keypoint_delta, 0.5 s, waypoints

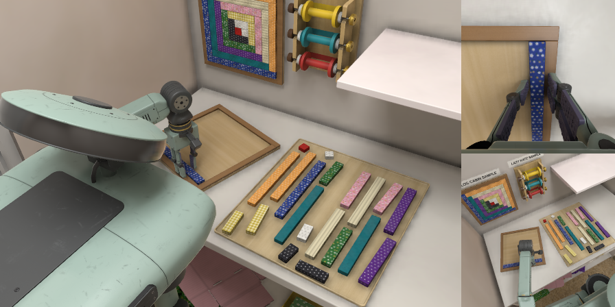R -186 904 1061, 0 100 0, -79 0 -61, 34. Base. Camera 939, -4 63 78, 100 6 0

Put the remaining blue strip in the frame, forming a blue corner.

R540470483491500510509500491
